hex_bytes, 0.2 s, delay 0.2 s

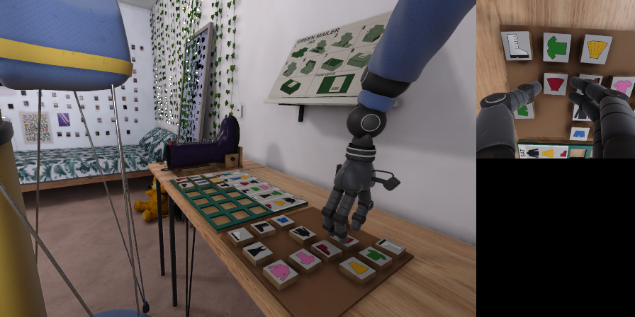R 284 287 492, 0 100 0, -85 0 -52, 51, tips 0 -38 176, 15 36 178, -15 36 178. Camera 1083, 1 23 97, 100 -4 0

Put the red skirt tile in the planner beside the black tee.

7F77F387281380C7FAA99800800800800800800800800800
